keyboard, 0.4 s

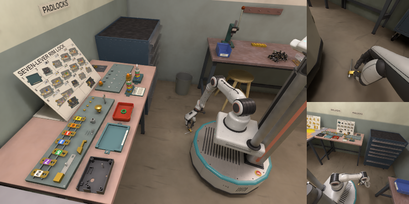R 460 1390 1205, 13 94 -31, -98 7 -18, 0, tips 23 57 173, 29 86 176, 2 59 97, -15 57 88, -31 57 79. Base. Camera 1443, 2 65 76, 100 -3 0

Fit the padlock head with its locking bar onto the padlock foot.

> z8 thumb -1 -15 4 index -4 10 3 middle -1 2 11 ring 0 -1 8 little 0 -2 8
